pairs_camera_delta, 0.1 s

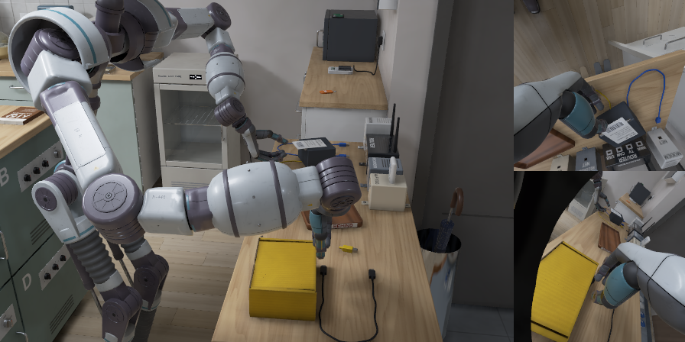R 150 176 1258, 1 91 42, 9 -42 90, 24, tips 22 35 153, 30 80 155, 6 80 154. L 93 -88 1986, 97 10 23, 19 -91 -37, 24, tips 22 -36 153, 30 -80 154, 6 -80 154. Base. Camera 820, 0 -91 -42

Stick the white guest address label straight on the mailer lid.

R: position x=+1 y=+1 z=+0 rotation rx=+0.0 ry=+0.0 rz=+0.1 grip=+1 thumb thumb_x=+0 thumb_y=+0 thumb_z=+0 index index_x=+0 index_y=+0 index_z=+0 middle middle_x=-1 middle_y=+0 middle_z=+0 | L: position x=+14 y=-2 z=+9 rotation rx=+1.2 ry=+1.2 rz=-0.6 grip=+1 thumb thumb_x=+0 thumb_y=+0 thumb_z=+0 index index_x=+0 index_y=+1 index_z=+0 middle middle_x=+0 middle_y=+0 middle_z=+0 | base forward=+0 left=+0 turn_left=+0.0
